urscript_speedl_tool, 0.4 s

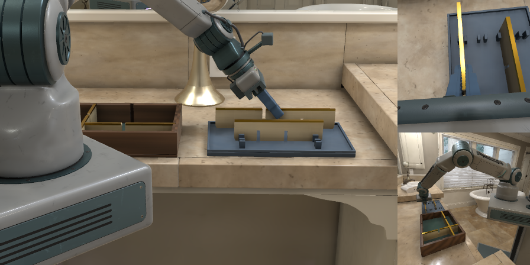R 174 414 1292, 64 76 -2, -3 -1 -100, 5. Base. Camera 463, 0 34 94, 100 0 0

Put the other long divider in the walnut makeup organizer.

speedl(in_tool([0.024, 0.001, -0.032, 0.00, 0.00, 0.00]), a=5)
rq_move(255)
set_base([0.000, 0.000, 0.000])
